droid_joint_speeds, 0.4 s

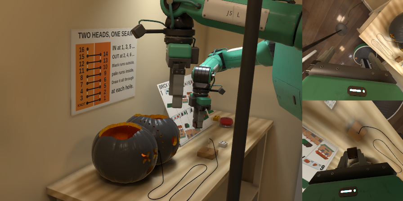R joints 63 60 -81 133 -111 88 53, 404 -242 899, 1 0 -100, -32 95 0, 30. L joints 119 63 -106 97 104 -99 33, 566 419 1164, 0 0 -100, 0 -100 0, 110. Torso joints 663. Base. Camera 636 1219 1345, -2 -97 -24, -100 1 5

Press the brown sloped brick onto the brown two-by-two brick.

[-0.10, 0.77, 0.03, 0.13, 0.05, -0.31, 0.45, 1.00, 0.00, 0.00, 0.00, 0.00, 0.00, 0.00, 0.00, 0.00, -0.002, 0.000, 0.000, 0.000]
